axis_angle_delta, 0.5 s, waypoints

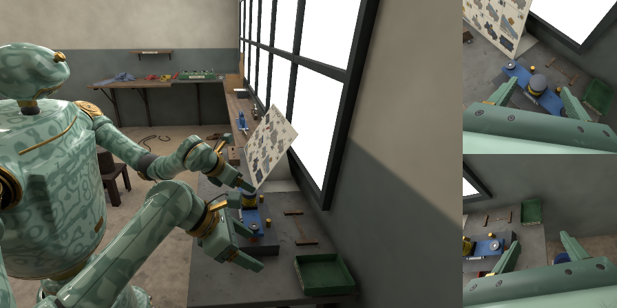R 613 -267 196, 72 6 -69, 9 -100 1, 78. L 622 -7 193, 63 37 -69, 50 -86 -1, 84. Base. Camera 545 -629 615, 6 88 -46, 100 -7 0

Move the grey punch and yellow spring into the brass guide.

right position: 0.0 0.0 -0.1; rotation: 0.12 0.98 -0.13 0.1
left position: 1.9 1.0 -5.2; rotation: 0.27 0.90 0.34 0.1; gripper: 7.2
base: 0.0 0.0 0.0
